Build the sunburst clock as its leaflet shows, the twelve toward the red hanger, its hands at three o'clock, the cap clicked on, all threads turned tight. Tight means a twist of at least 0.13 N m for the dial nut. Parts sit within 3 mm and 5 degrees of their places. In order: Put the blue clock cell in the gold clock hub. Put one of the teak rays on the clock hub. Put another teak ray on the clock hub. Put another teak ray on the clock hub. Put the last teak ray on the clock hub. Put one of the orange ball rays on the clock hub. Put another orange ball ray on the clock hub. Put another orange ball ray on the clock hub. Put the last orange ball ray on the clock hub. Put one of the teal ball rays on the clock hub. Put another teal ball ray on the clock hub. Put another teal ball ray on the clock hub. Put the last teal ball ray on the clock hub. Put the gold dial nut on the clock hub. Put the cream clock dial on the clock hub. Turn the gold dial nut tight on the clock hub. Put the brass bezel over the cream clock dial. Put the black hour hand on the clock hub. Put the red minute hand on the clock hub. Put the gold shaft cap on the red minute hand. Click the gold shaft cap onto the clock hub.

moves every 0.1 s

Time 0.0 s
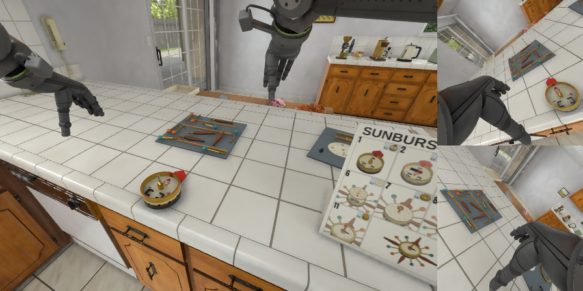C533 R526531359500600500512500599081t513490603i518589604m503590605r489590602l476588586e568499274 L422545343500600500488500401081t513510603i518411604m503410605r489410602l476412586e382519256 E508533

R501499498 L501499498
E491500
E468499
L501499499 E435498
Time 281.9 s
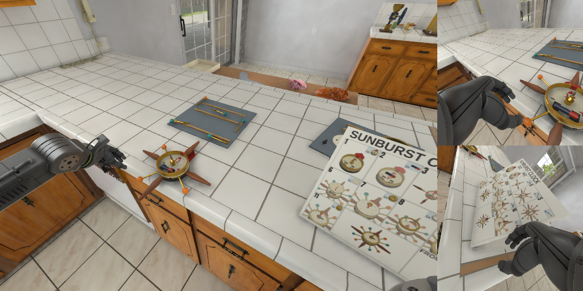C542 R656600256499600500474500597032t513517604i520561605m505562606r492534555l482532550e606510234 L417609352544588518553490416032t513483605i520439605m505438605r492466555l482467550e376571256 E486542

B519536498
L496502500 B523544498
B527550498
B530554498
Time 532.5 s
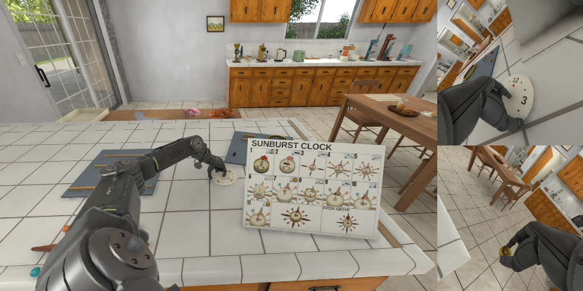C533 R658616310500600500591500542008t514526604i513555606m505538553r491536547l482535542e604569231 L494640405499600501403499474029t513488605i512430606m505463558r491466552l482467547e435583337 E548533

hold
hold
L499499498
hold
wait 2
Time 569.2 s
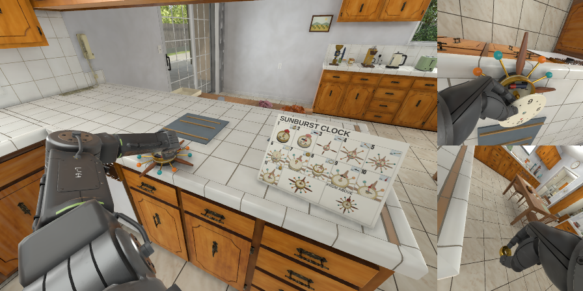C533 R658616310500600500591500542008t514526604i512555606m505538553r491536547l482535542e604569231 L432616426458511590494401510000t513467604i520456606m505456605r492467551l483468546e418558331 E548533

L500511499
L500510498
L500509498
L500509498
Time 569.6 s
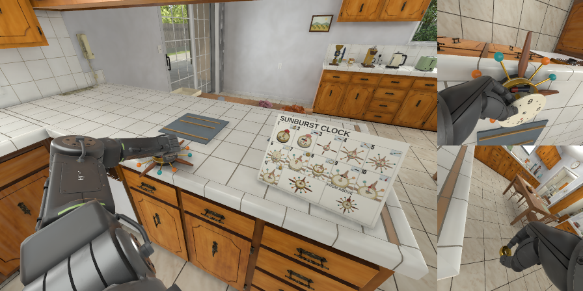C533 R658616310500600500591500542008t514526604i512555606m505538553r491536547l482535542e604569231 L432620426458511590494401510000t513467604i520456606m505456605r492467551l483468546e418562331 E548533

Rt500515495 L500509498
hold
hold
L499500498
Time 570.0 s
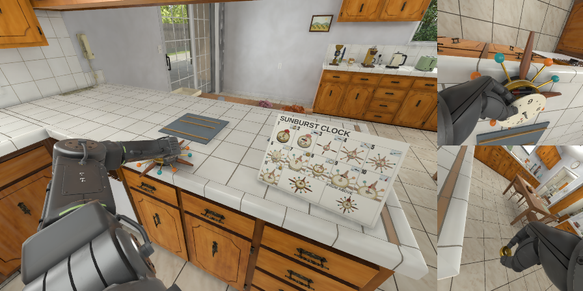C533 R658616309500600500591500542008t513526604i512555606m505538553r491536547l482535542e604569231 L432622426458511590494401510000t513467604i520456606m505456605r492467551l483468546e418564331 E548533

hold
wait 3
L500500498
L500502498501501500500
L500504498
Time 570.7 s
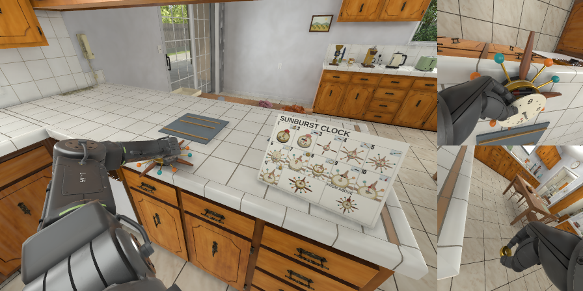C533 R658616309500600500591500542008t513526604i512555606m505538553r491536547l482535542e604569231 L432623426458511590494401510000t513467604i520456606m505456605r492467551l483468546e418564331 E548533

L499505498
L499505498
L499505498
L500498498l500501500
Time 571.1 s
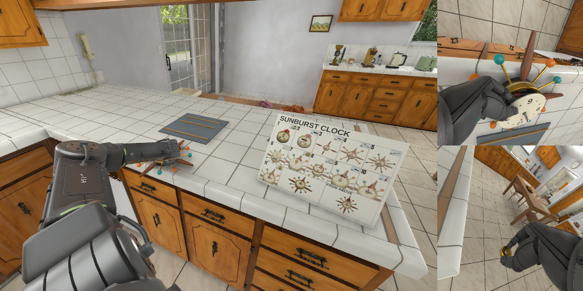C533 R658616310500600500591500542008t513526604i512555606m505538553r491536547l482535542e604569231 L432624427459511590494401509000t513467605i520456606m505457605r492467551l483468546e418565331 E548533

Lm500504498
Lm500503498
Lm500504498
hold
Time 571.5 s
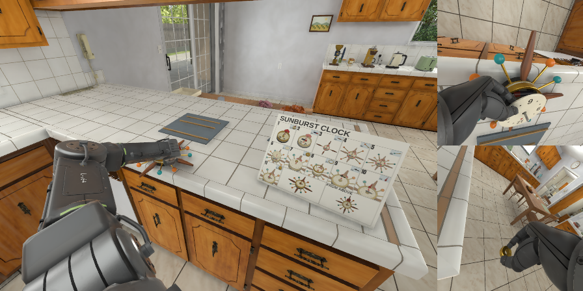C533 R658616310500600500591500542008t513526604i512555606m505538553r491536547l482535542e604569231 L432624426459511590494401509000t512467604i520456606m505456605r492466551l482469546e418565331 E548533

L499499498m499506497
hold
hold
L500500499
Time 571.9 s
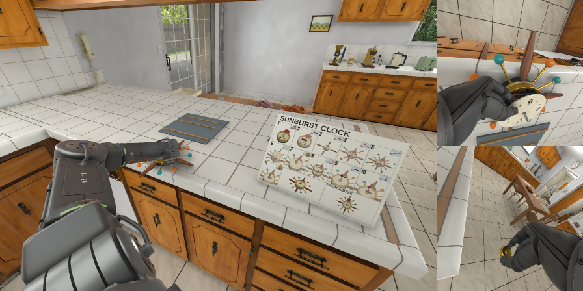C533 R658616310500600500591500542008t513526604i512555606m505538553r491536547l482535542e604569231 L432624426459511590494401509000t512467604i520456606m504456605r492466551l482469546e419565331 E548533

hold
L500501499
L499502499
L499503499
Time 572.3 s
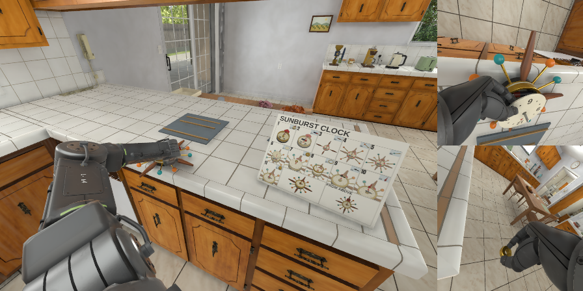C533 R658616310500600500591500542008t513526604i512555606m505538553r491536547l482535542e604569231 L432624427459511590494401509000t512467604i520456606m504457605r492466551l482469546e419565331 E548533

L500499499
hold
Lm500504498
Lm500503498
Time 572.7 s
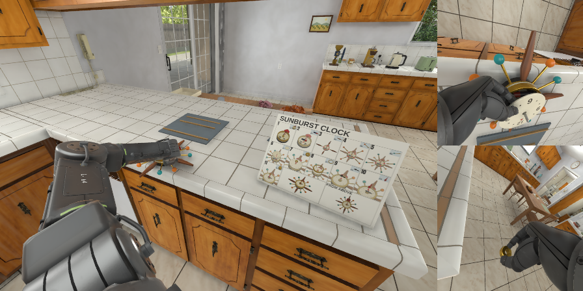C533 R658616310500600500591500542008t513526604i512555606m505538553r491536547l482535542e604569231 L432624427459511590494401509000t513467605i520456606m504457605r492466551l482469546e419565331 E548533

hold
hold
Rt503515495 L499499499500500501500
L499498499499500502500
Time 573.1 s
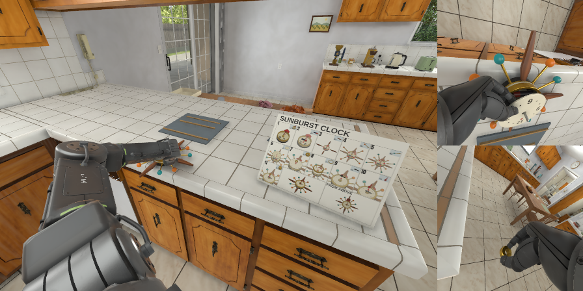C533 R658616310500600500591500542008t513526604i512555606m505538553r491536547l482535542e604569231 L432624427459511590494401509000t512467604i520456606m504456605r492466551l482469546e419565331 E548533

L499498499499500503500
L499498499499500503500
L499498499
hold
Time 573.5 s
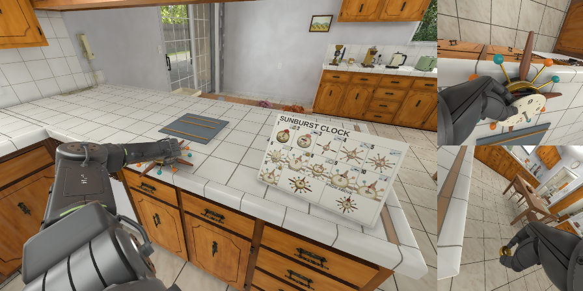C533 R658616310500600500591500542008t514526604i512555606m505538553r491536547l482535542e603569231 L432624427459511590497401511000t512467604i520456606m504456605r492466551l482469546e419566331 E548533

hold
Rt500516495
hold
hold
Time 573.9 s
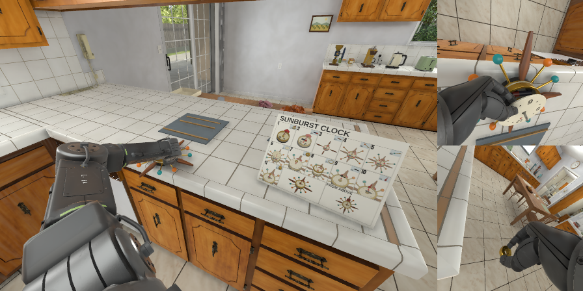C533 R658616310500600500591500542008t513526604i512555606m505538553r491536547l482535542e604569231 L432624427458511590497401511000t512467604i520456606m504455605r492466551l482469546e419566331 E548533

hold
hold
L499499499499500500500
L499499499497500499500
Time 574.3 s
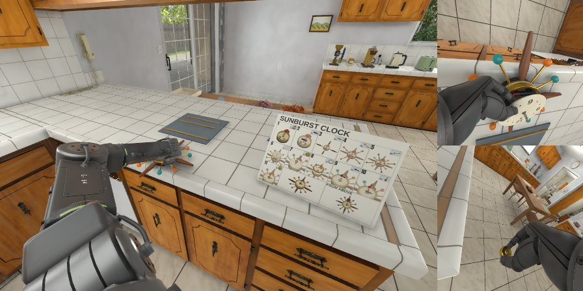C533 R658616310500600500591500542008t513526604i512555606m505538553r491536547l482535542e604569231 L431624427458511590497401511000t512467604i520456606m504455605r492466551l482469546e419566331 E548533

L500499499496500499500
L500499499497500499500
hold
hold
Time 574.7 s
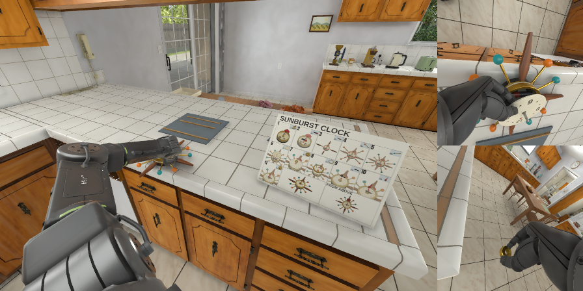C533 R658616310500600500591500542008t513526604i512555606m505538553r491536547l482535542e604569231 L431624427459515590496401515000t512467604i520456606m504455605r492466551l482469546e419566331 E548533

hold
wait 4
Lt499507500i500497501m500496500
Lt500506500
Lt501505499i500497501
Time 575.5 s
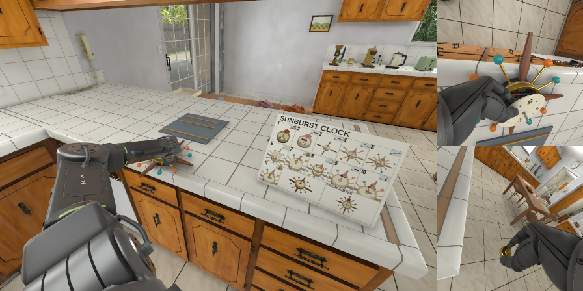C533 R658616310500600500591500542008t513526604i512555606m505538553r491536547l482535542e604569231 L432624427459515590496401515003t512470604i520455606m504455604r492466551l482469546e419566332 E548533

Lt501506500i501497501m501495501
Lt499509500m501494502
Lt497510500m501493503
Lt497507500i501498500
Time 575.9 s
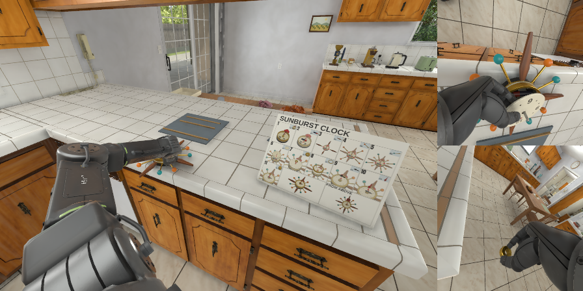C533 R658616310500600500591500542008t513526604i512555606m505538553r491536547l482535542e603569231 L432623427459515590496401515013t512479604i521452607m505454604r492466551l482469546e419566332 E548533

Lt498503500m500494503
Li500499500m499494503
Li499503499
Lm499495502
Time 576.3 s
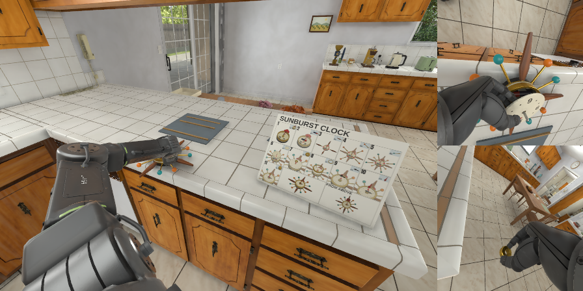C533 R658616310500600500591500542008t513526604i512555606m505538553r491536547l482535542e603569232 L432623427459515590496401515017t510482604i521451607m505453606r492466551l482469546e419566332 E548533

Lm499495501
hold
hold
L499499499497500498500
L499499499494500497500
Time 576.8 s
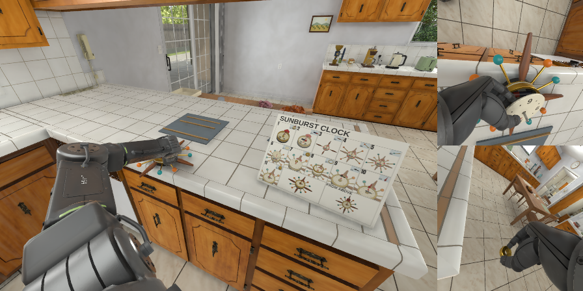C533 R658616310500600500591500542008t513526604i512555606m505538553r491536547l482535542e603569232 L431623427459516590495401516016t510482604i520453606m504453605r492466551l482469546e419566332 E548533

L500498499492500496500
L501499497492500497500
L501499496493500497500
L501500495494500497500m499496501
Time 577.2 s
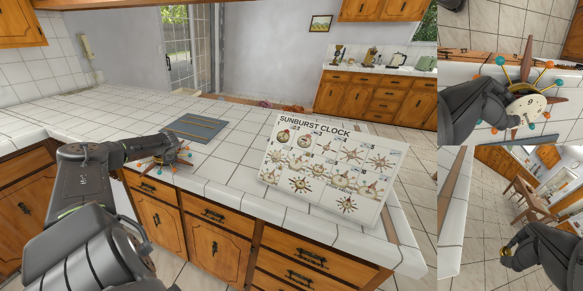C533 R658616310500600500591500542008t513526604i512555606m505538553r491536547l482535542e604569231 L432624427460526588492403524017t510482604i520453606m504452606r492466551l482469546e420566332 E548533

L501501494495500498500
L501501494495500498500m499496501
L502502494496500498500
L501501495496500498500m499496501
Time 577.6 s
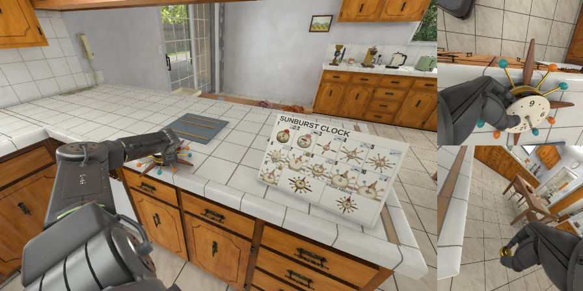C533 R658616310500600500591500542008t513526604i512555606m505538553r491536547l482535542e604569231 L432624425460532586489405530018t510482604i520453606m503449606r492466551l482469546e420566332 E548533

L502502494496500498500
L501501494496500498500m499497501
L501502494496500498500m499497501
L501502494m499497501
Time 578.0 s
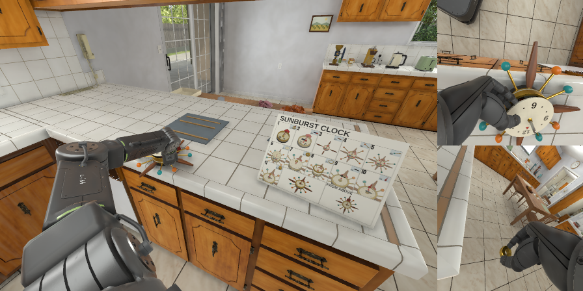C533 R658616310500600500591500542008t513526604i512555606m505538553r491536547l482535542e604569231 L433625424461537585487407534018t510482604i520453606m502449606r492466551l482469546e420566332 E548533

L502502494497500499500m499496501
L502501494m499496501
L502501493498500499500m499497501
L502500493498500499500m499498500
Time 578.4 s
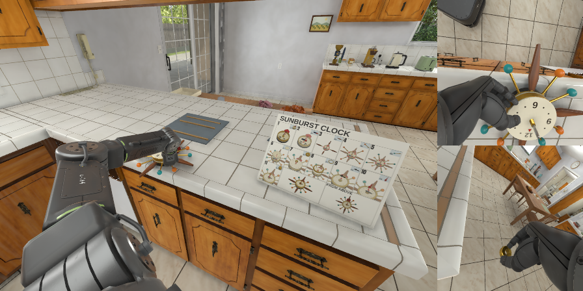C533 R658616310500600500591500542008t513526604i512555606m505538553r491536547l482535542e604569231 L434626423462539584486408537020t510482604i520454606m501446607r492466551l482469546e419566332 E548533

L501499494i499498500m499499500
Li499497500
hold
Li499499500
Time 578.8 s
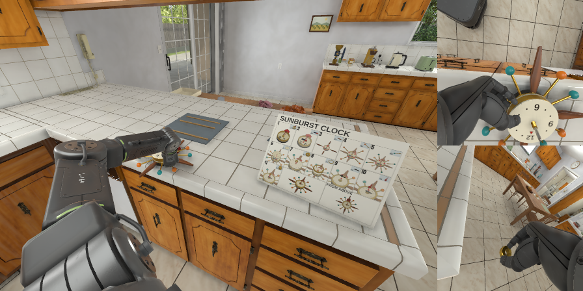C533 R658616310500600500591500542008t513526604i512555606m505538553r491536547l482535542e604569231 L434626421462541583485409538021t510482604i519452606m500444607r492466551l482469546e419565332 E548533

L500499498i498501499
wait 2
L502494493
L504488488
L505477485499500499500
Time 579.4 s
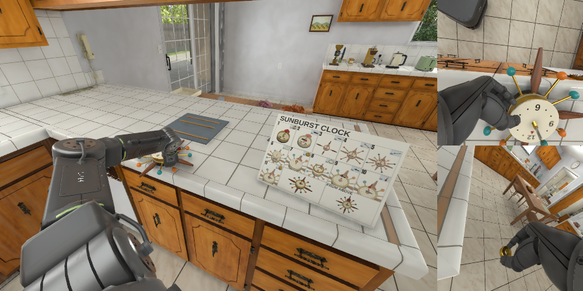C533 R658616309500600500591500542008t513526604i512555606m505538553r491536547l482535542e604569231 L435625420462541583485409538021t510482604i517453605m500444607r492466551l482469546e419562331 E548533

L504468485498500499500
L504465487497500499500
L503468489
L502478493498500499500
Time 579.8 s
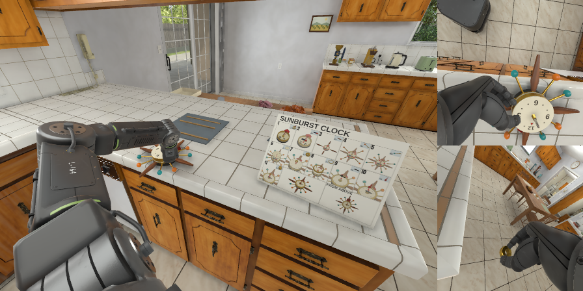C533 R658616310500600500591500542008t513526604i512555606m505538553r491536547l482535542e604569231 L436616416462543582484410540021t510482604i517453605m500444607r492466551l482469546e417552330 E548533

hold
L500495497
hold
hold
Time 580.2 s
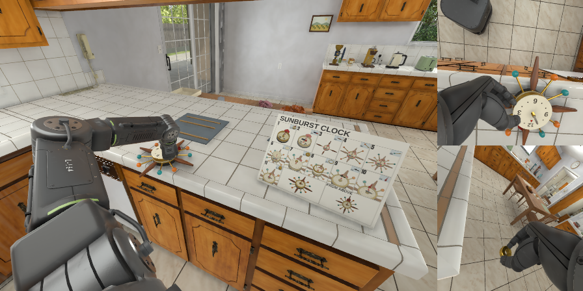C533 R658616310500600500591500542008t513526604i512555606m505538553r491536547l482535542e604569231 L437613415463544582484410541021t510482604i517453605m500444607r492466551l482469546e417550329 E548533

hold
hold
R494498485
R487497470
R479495451
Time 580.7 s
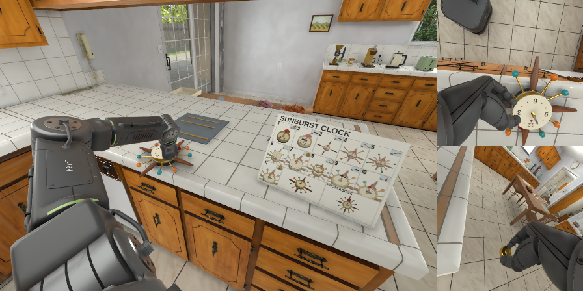C533 R657616306500600500591500542008t513526604i512555606m505538553r491536547l482535542e606569225 L437613415463544582484410541021t510482604i517453605m500444607r492466551l482469546e417550329 E548533

R473494437
R469493429e517498419
R467492426e511488419
R465493425e504486421
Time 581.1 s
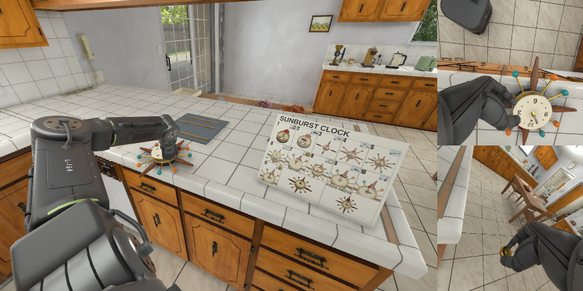C533 R649614286502600501591498542008t513526604i512555606m505538553r491536547l482535542e613569200 L436613416463544582484410541021t510482604i517453605m500444607r492466551l482469546e417550330 E548533

R465493424e498485425
R465494424
R466494424
R466493425
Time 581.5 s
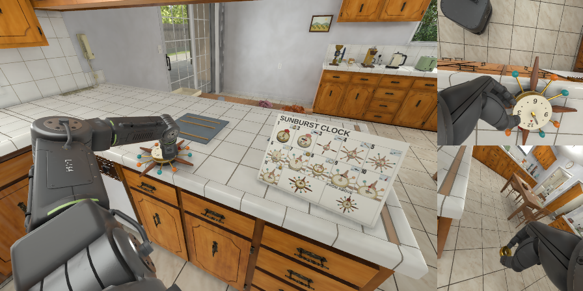C533 R638611262501600501591498542008t513526604i512555606m505538553r491536547l482535542e612565175 L437613416463544582484410541021t510482604i517453605m500444607r492466551l482469546e417550330 E548533

R468494428
R472495438
R478496452
R486497470
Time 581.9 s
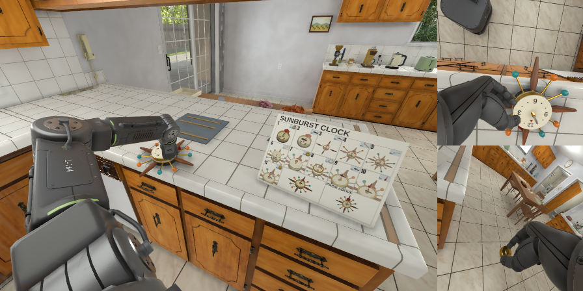C533 R629609242501600501591499542008t513526604i512555606m505538553r491536547l482535542e604562155 L437612416463544582484410541021t510482604i517453605m500444607r492466551l482469546e417550330 E548533

hold
R497499494
hold
hold
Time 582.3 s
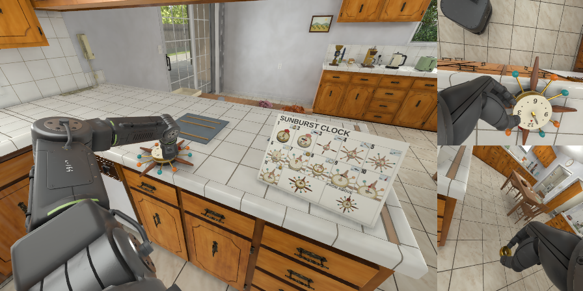C533 R628609238500600500591500542008t513526604i512555606m505538553r491536547l482535542e601561151 L437613416463544582484410541021t510482604i517453605m500444607r492466551l482469546e417550330 E548533

hold
hold
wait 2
R500498499e500496500 L500497499e500499500
R500491498e500489500 L500490499e500492501
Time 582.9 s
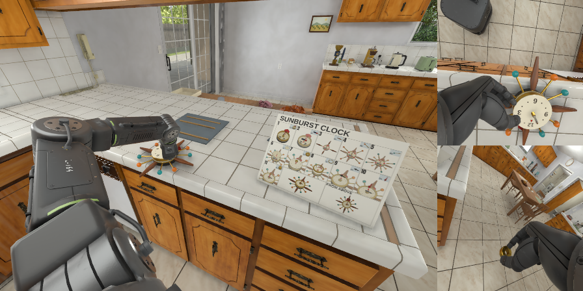C533 R627609238500600500591500542008t513526604i512555606m505538553r491536547l482535542e601561151 L437613416463544582484410541021t510482604i517453605m500444607r492466551l482469546e417551330 E548533

R499481498e500480500 L499481499e500484500
R499473498e500475500 L499473498e500476500
R499469499e501473501 L499470498e500473500
R500471499e501473501 L500470498e500473500
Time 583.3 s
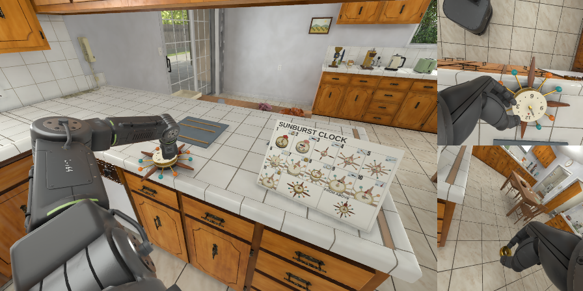C533 R627608238500600500591500542008t513526604i512555606m505538553r491536547l482535542e601562151 L437612416463544582484410541021t510482604i517453605m500444607r492466551l482469546e417551330 E548533

R500478499e501476501 L500477499e501478501
hold
hold
hold
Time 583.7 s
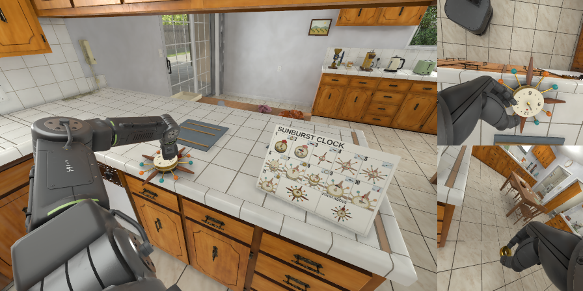C533 R627609238500600500591500542008t513526604i512555606m505538553r491536547l482535542e601560151 L437613416463544582484410541021t510482604i517453605m500444607r492466551l482469546e417550330 E548533

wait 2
B500500501
B502502504
Rt502516494i502485495 B504506511
B507510518
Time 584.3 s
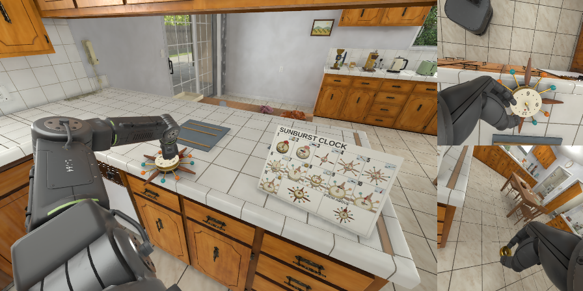C533 R627609238500600500591500542008t513526604i512555606m505538553r491536547l482535542e601560153 L437612416463544582484410541021t510482604i517453605m500444607r492466551l482469546e417550331 E548533

B510514525
B512517531
B514521537
B517525543
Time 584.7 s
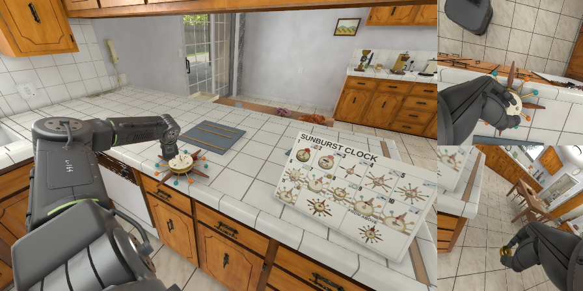C533 R627609238500600500591500542008t513527604i512556606m505538553r491536547l482535542e601560152 L437612416463544582484410541021t510482604i517453605m500444607r492466551l482469546e417550330 E548533

B519528550
B520530555
B522533560
B524537565
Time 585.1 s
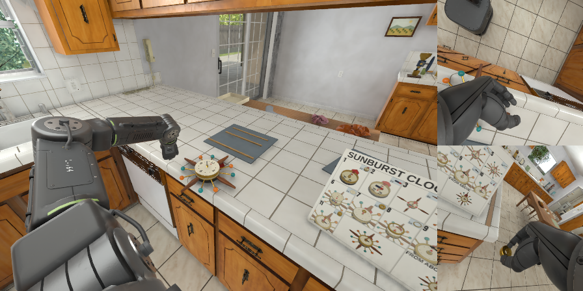C533 R627609238500600500591500542008t513527604i512556606m505538553r491536547l482535542e601560152 L437612416463544582484410541021t510482604i517453605m500444607r492466551l482469546e416550330 E548533

B525539569
B526541573
B528543576
B529545579
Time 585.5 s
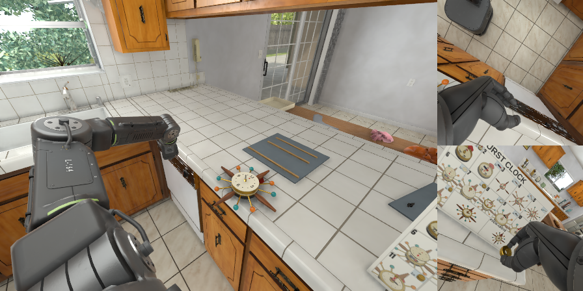C533 R627609238500600500591500542008t513527604i512556606m505538553r491536547l482535542e601560152 L437612416463544582484410541021t510482604i517453605m500444607r492466551l482469546e416550330 E548533

B529546581
B529547583
B530548584
B530548584
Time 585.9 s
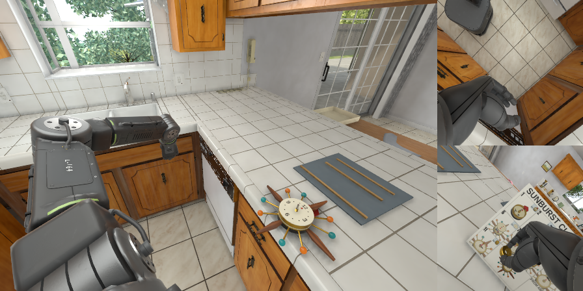C533 R627609238500600500591500542008t513527604i512556606m505538553r491536547l482535542e601560151 L436612416463544582484410541021t510482604i517453605m500444607r492466551l482469546e416550330 E548533

B530548584
B530548584
B530547583
B529546581
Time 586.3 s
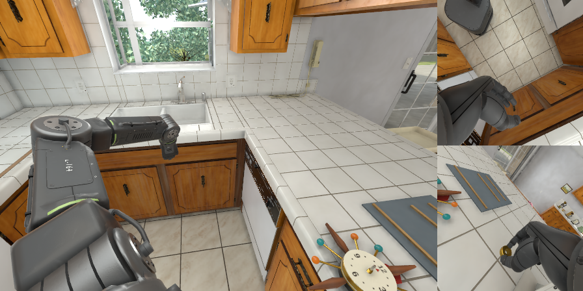C533 R627609238500600500591500542008t513527604i512556606m505538553r491536547l482535542e603560158 L436612416463544582484410541021t510482604i517453605m500444607r492466551l482469546e413550330 E548533

B528545579
B527543576
B526541572
B525539568
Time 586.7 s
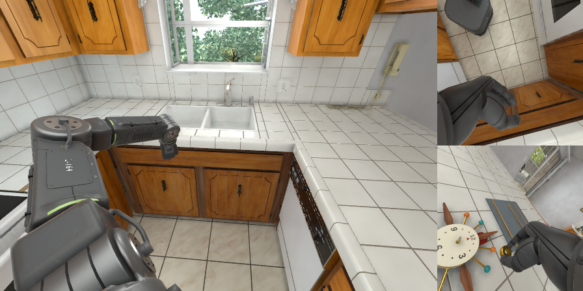C533 R627609237500600500591500542008t513527604i512556606m505538553r491536547l482535542e601560151 L437613416463544582484410541021t510482604i517453605m500444607r492466551l482469546e417550329 E548533

B524536565
B522533560
B520530554
B518527549
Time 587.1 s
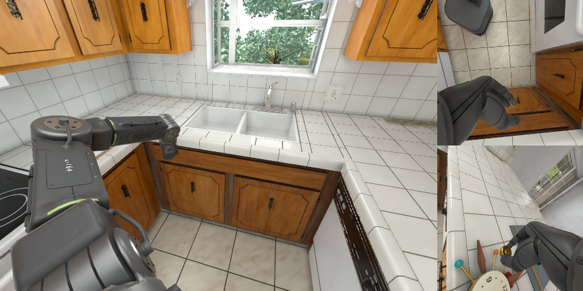C533 R627609237500600500591500542008t513527604i512556606m505538553r491536547l482535542e601560151 L437613416463544582484410541021t510482604i517453605m500444607r492466551l482469546e417550329 E548533

Ri503483495 B517524544
B514521537
B512517530
B509513524
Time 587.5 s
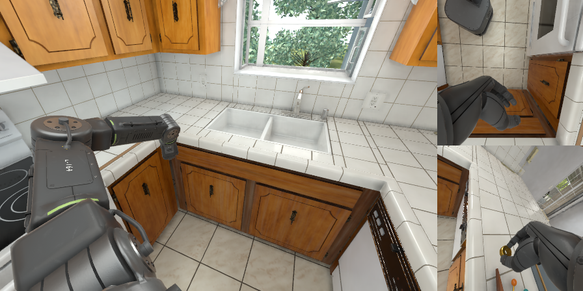C533 R627609237500600500591500542008t513527604i513556606m505538553r491536547l482535542e601560150 L437613415463544582484410541021t510482604i517453605m500444607r492466551l482469546e417550329 E548533

B507509518
B504506511
hold
hold
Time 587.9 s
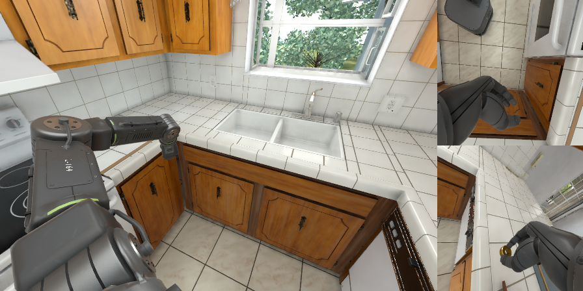C533 R627609237500600500591500542008t513527604i513556606m505538553r491536547l482535542e601560151 L437612416463544582484410541021t510482604i517453605m500444607r492466551l482469546e417550329 E548533

hold
E493501
E476503
E451505
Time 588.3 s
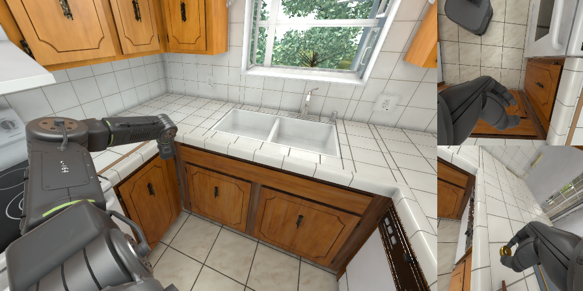C533 R627609240500600500590500543008t513527604i513556606m505538553r491536547l482535542e603560153 L434612415461544581483410541021t510482604i517453605m500444607r492466551l482469546e415550329 E547533

E422507
E394510
E370512
E351514
